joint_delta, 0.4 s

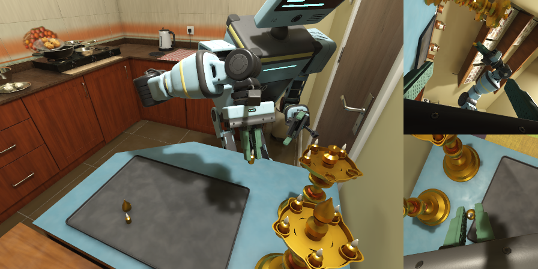R joints 116 67 -67 111 -105 92 50, 546 -380 258, 46 -6 -89, -16 -99 -1, 14. L joints 10 10 -32 130 -103 24 -153, 348 -37 122, 54 -82 21, 2 26 96, 110. Torso joints 379. Base. Camera 858 -633 578, -77 31 -56, 38 93 -1

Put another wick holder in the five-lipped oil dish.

R558333502365485555484486 L500501500499502500499500 B500500500
